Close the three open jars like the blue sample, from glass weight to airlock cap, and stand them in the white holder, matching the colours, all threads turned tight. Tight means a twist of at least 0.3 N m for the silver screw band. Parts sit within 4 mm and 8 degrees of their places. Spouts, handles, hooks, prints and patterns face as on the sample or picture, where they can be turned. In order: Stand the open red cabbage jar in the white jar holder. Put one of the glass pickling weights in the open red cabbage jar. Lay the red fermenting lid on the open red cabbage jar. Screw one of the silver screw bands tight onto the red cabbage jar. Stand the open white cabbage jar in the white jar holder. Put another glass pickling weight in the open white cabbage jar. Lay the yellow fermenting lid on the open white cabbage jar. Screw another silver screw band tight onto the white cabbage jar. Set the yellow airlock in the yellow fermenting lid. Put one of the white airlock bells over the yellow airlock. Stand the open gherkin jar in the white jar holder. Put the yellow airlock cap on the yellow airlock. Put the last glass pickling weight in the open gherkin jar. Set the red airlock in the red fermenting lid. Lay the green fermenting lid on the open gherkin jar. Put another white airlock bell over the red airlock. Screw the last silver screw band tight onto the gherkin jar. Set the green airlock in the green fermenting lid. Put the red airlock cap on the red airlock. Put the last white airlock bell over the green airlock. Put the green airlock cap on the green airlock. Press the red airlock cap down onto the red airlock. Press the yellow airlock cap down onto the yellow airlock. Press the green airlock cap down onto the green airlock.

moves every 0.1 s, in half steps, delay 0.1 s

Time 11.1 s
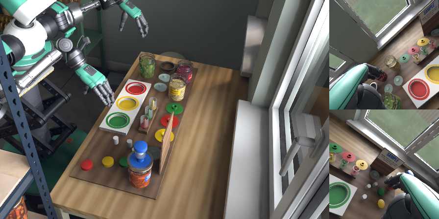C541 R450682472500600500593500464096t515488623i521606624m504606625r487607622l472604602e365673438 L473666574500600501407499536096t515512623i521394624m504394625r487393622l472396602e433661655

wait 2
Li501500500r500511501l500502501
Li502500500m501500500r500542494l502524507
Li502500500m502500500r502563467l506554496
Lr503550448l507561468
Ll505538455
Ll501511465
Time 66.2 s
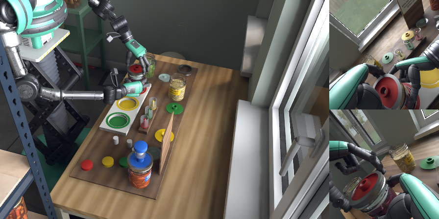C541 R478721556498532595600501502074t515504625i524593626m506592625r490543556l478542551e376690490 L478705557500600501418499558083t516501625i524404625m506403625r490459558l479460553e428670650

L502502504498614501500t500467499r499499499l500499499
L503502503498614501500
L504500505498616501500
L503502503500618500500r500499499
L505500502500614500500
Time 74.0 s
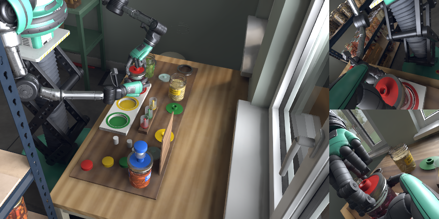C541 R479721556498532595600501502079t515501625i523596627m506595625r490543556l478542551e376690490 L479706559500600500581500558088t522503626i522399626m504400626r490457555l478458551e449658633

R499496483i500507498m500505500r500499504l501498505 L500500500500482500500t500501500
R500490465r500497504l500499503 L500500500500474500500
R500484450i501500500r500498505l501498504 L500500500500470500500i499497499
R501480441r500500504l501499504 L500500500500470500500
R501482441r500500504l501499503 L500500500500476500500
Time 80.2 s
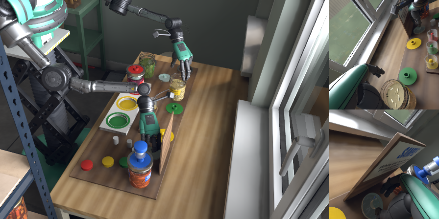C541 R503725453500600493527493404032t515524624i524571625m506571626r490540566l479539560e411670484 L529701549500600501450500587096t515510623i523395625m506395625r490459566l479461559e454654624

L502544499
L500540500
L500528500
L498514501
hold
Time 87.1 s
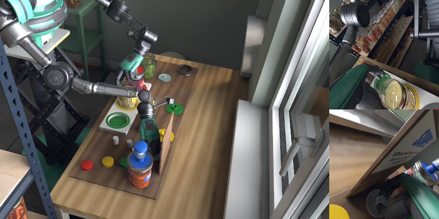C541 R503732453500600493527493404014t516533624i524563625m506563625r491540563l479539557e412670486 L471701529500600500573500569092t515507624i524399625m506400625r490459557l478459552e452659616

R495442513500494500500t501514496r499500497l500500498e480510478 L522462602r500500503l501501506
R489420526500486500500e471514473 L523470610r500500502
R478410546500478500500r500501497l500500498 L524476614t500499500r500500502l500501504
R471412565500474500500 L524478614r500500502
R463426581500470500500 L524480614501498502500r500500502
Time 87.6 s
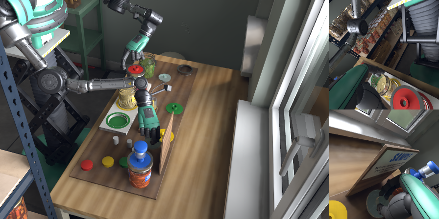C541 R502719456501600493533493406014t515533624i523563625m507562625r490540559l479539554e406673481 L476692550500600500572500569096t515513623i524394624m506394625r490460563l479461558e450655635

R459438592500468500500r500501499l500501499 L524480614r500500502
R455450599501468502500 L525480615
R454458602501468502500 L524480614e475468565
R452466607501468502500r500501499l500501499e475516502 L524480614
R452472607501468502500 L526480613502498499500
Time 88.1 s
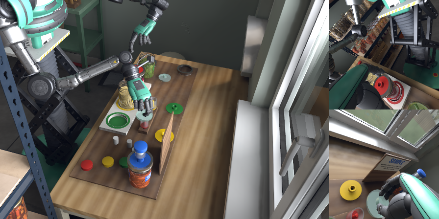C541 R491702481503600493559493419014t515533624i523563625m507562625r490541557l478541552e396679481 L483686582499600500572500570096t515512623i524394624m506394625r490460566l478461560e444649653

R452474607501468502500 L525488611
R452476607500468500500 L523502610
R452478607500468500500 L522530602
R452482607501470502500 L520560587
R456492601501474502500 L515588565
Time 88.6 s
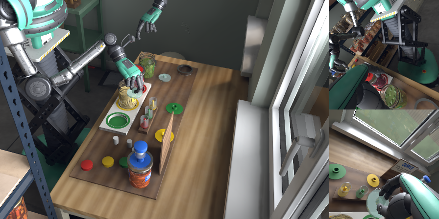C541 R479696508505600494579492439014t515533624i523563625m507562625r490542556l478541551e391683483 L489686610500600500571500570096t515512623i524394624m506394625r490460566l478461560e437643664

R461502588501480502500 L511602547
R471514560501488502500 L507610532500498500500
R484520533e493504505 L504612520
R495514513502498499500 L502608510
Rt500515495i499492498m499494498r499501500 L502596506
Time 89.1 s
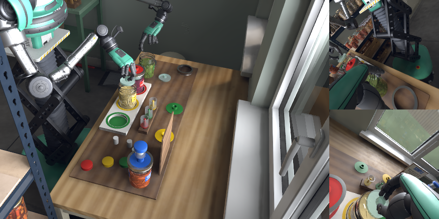C541 R471697526504600495587494451014t515533624i523562625m507562625r490542556l478541551e390685489 L491709622499600500571501571096t515512623i524394624m506394625r490460566l478461560e436650663

L502572504
L501544502
L500520500
hold
hold
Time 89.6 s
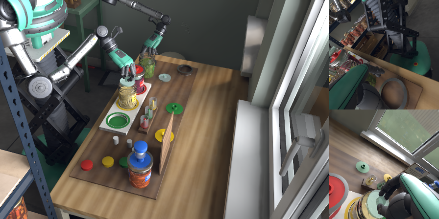C541 R471698527505600495587493451014t514533624i523562625m506562625r490543556l478541551e389685488 L492728623499600500571501571096t515512623i524394624m506394625r490460566l478461560e437655657

hold
R500508500
R499516503
R499528503
R498534501
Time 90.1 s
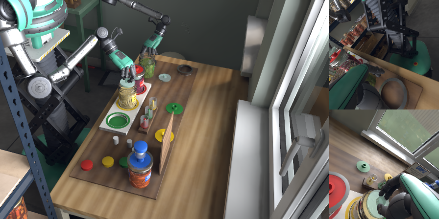C541 R471700528505600495587494451014t514533624i523562625m506562625r490543556l478541551e389686488 L492728623499600500571500571096t515512623i524394624m506394625r490460566l478461560e437655657

R500536500
R499532498
R500524500
R500518500
R500510500t502514496i499492497
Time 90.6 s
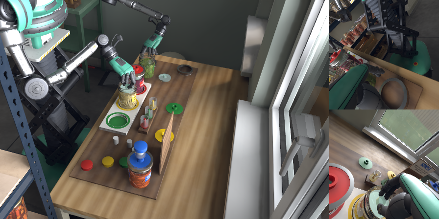C541 R471708528505600495587494451014t514533624i523562625m506562625r490543556l478541551e385687488 L492728623499600500571500571096t515512623i524394624m506394625r490460566l478461560e437655657

hold
hold
hold
hold
R498498501t502511496i499494498m500495498
Rt501504499i500498499m500498499
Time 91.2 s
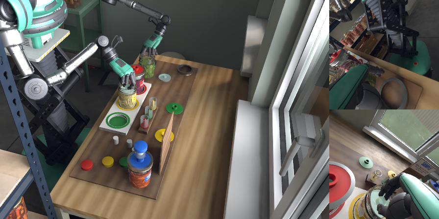C541 R471709528505600495587493451014t514533624i524562625m506562625r490543556l478541551e385687488 L492728623499600500571500571096t515512623i524394624m506394625r490460566l478461560e437655657

R496498502t500499500i500501500m500501500
R496496502i500501500m500502500
R498486501t500498500i500502500m500502500
R500474500t500498500i500502500m500502500
R503456497t500494500i500506500m500505500r500499501l500499501
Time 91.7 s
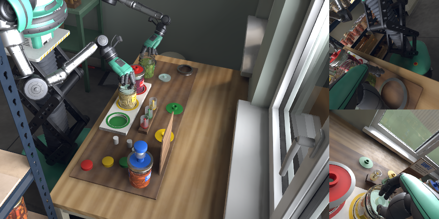C541 R470708528505600495587493451018t515531624i524564625m506564625r490543556l478541551e385687488 L492728623499600500571500571096t515512623i524394624m506394625r490460566l478461560e437655657

R508444492t500492500i500507500m500507500r500500503l501498503
R524452475r500499504l501498505
R541470454r501497505l501499503e529482481
R560494436r500498506l500500502
R568512425r500499505l500500502
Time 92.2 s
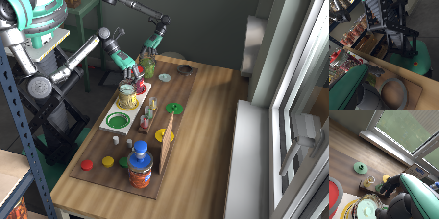C541 R475698523505600496587494451034t514522624i524571625m506571625r490541561l479539555e390684487 L492728623499600500571500571096t515512623i524394624m506394625r490460566l478461560e437655657

R571524422501500502500t501500500
R571530422l501500502
R571536422
R569540423l500500502
R567542424l500500502
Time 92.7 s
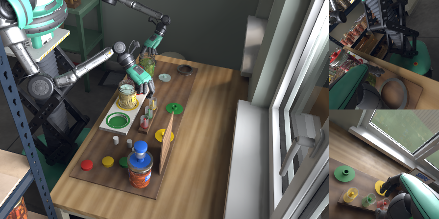C541 R492704504503600496587495451034t515522624i524571625m506571625r490540566l479539558e396680482 L492728623499600500571500571096t515512623i524394624m506394625r490460566l478461560e437655657

R566546426m501500500
R563554430
R561558435500500500500
R552562443
R540562457
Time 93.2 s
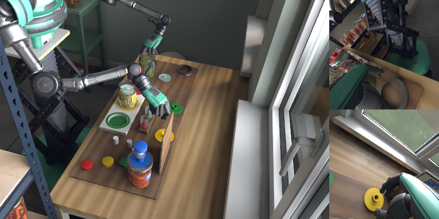C541 R509716485503600496587496451034t515522624i524571625m507571625r490540566l478539560e403675481 L492728623499600500571500571096t515512623i524394624m506394625r490460566l478461560e437655657

R522552475
R509536490
R503518497
hold
hold
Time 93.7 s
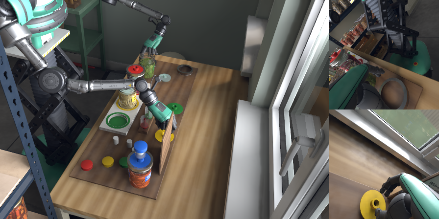C541 R515727479503600496587496451034t515522624i524571625m507571625r490540566l478539560e407673483 L492728623499600500571500571096t515512623i524394624m506394625r490460566l478461560e437655657

hold
R500508500
R500514500
R501524502
R501530502
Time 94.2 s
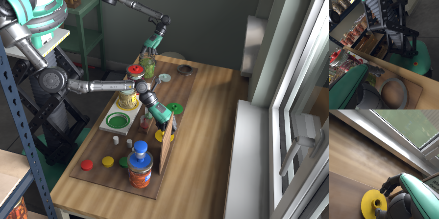C541 R515729479503600496587495451034t515522624i524571625m507571625r490540566l478539560e407673483 L492728623499600500571500571096t515512623i524394624m506394625r490460566l478461560e437655657

R500528500
R499520498
hold
hold
hold
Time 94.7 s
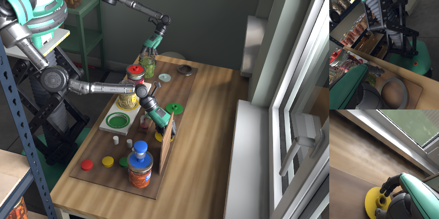C541 R515734479503600496587495451034t515522624i524571625m507571625r490540566l478539560e408673485 L492728623499600500571500571096t515512623i524394624m506394625r490460566l478461560e437655657

Rt500505500i500496500m500495500
R500500500t500510500i500490500m500489500
Rt500511500i500490500m500489500
Rt500501500i499500500m500499500
Rt500508498i499500500m499497498r500500499l501500499
Rt501515495i499496498m499494496r500500497l501500497
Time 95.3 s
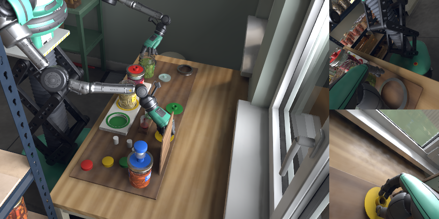C541 R515734479503600496587495451020t515528625i524564625m507564626r490540566l478539560e408673485 L492728623499600500571500571096t515512623i524394624m506394625r490460566l478461560e437655657

Rt501518494i499492498m499491496
Rr500500497l501500497
R500494500t501517495i499491498m500489497r500500497l501500498
R500482500t501513496i499492498m500491497l500500498e498496490
R498462501t500511497i499494498m500492497r500500497l500500498e495498483
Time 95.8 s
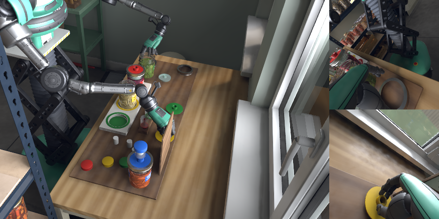C541 R515734479503600496587495451018t516531624i524564625m506564625r490540562l479539556e408673485 L492728623499600500571500571096t515512623i524394624m506394625r490460566l478461560e437655657

R495438504m500493497l500500498e491498480 Le502494504
R488420512r500501497l500501498
R481404521t501513496l500501498
R468406533t501515495i499494498m500492497
R459412546t501517494i499493498m500491496r500501499l500501499
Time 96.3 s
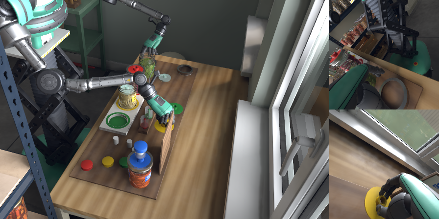C541 R513718481503600496587495451018t515530624i524563625m506563625r490540558l478540553e406673480 L492728623499600500571500571096t515512623i524394624m506394625r490460566l478461560e437654658

R447428555t501518494i499492498l500501499
R440440564r500501499
R433456572r499501499l500501499
R429466578e477518508
R427476579
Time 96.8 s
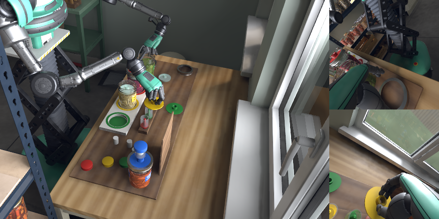C541 R500700496504600496587495451018t515531624i524563625m507563625r490542556l478542551e400677480 L492728623499600500571500571096t515512623i524394624m506394625r490460566l478461560e437654658

R427482579
R427486579
R426490581
R429500578
R437510570
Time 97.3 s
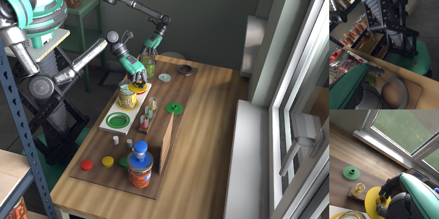C541 R481696516504600496587495451018t515531624i524563625m507563625r490542556l478542551e394682484 L492728623499600500571500571096t515512623i524394624m506394625r490460566l478461560e437654658

R451516553e483512516
R472520531t500515496i499494498m499492497r500501500
R488518514t500513496m499493497
Rt500512497i499495499
R498502501
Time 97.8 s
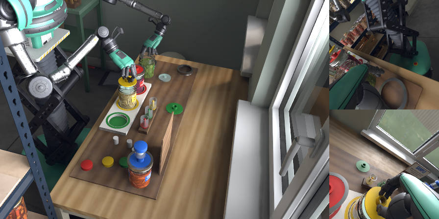C541 R471699527503600496587495451018t515530624i524563625m506563625r490543556l478542551e390685488 L492728623499600500571500571096t515512623i524394624m506394625r490460566l478461560e437654658

hold
hold
R500508500 L500506500
R503516501 L500514500
R502520499 L500528500
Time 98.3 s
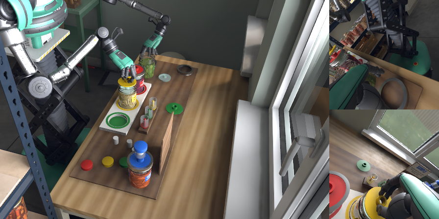C541 R471700528503600496587495451018t515530624i524563625m506563625r490543556l478542551e389685488 L492728623499600500571500571096t515512623i524394624m506394625r490460566l478461560e437654658

R500518500 L501534502
L500532500
R498504501 L500522500
Rt501513496i499494498 L500512500502500499500
hold
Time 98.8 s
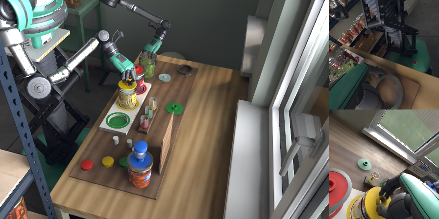C541 R471704528503600496587495451018t515530624i524563625m506563625r490543556l478542551e388686488 L492735623499600500571501571096t515512623i524394624m506394625r490460566l478461560e438657654

Rt501515495m500492497
Rt502517495i498492498m500491497 L500498500
Rt501514496i499494498m500493497 Lt500494502i500503501m500503500
R500500500t500504499i500498499m500498499 Lt500488502i500508501m500508500
Rt500499500i501500500m500501500 Lt500487501i500511501m500512500
Rt500498500i500501500m500501500 Lt500492500i500509500m500506500
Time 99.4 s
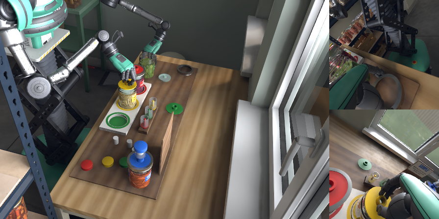C541 R471704528503600496587495451018t515531624i524563625m506564625r490543556l478542551e388686488 L492736623499600501571500571096t515509624i524396625m506396625r490460566l478461560e438657654

R502498499t500498500i500502500m500502500 Lt501491503i499503501r500500499l501499499
R500488500t500498500i500503500m500502500 Lt501478503i499508503m500508501r500500497l501500497
R499474498502500499500t500494500i500506500m500506500r500499501l500499501 Lt501469501i499514503m500514500l501500497
R492464486511500495500t500489500i500511500m500511500r500499504 L500496500t500471501i499516503m500515500r500500497l501500497
R485466469523500488500t500485500i500515500m500515500l500499504 L500488500t500471500i499518502m500516500r500500497l501499497
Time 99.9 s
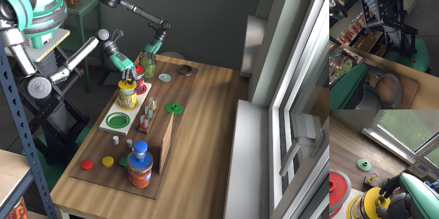C541 R471701528503600496587495451026t515526624i524568625m506568625r490542556l478542551e389685488 L492736623499600501571500571084t515500626i524401626m506401625r490460563l479461557e438657654

R470490445542498480500t500483500i500517500m500517500r500499507l501497505 L499470498500498500500t501471500
R462518431557496471500t500482500i500518500m500517500l501498506 L499446498500494500500r500500497l500500498
R460546432568496467500t500482500i500517500m500517500r500499505e315478418 L497420499500490500500i499516501l500500498
R466564445571498463500t500482499i499516500m500517500r500500502l501501503e324464444 L497398499500486500500r500499497l500500498
R480578467570500466500t500487499i499511499m500513500r500500501l501500502e362466478 L497382499500478500500
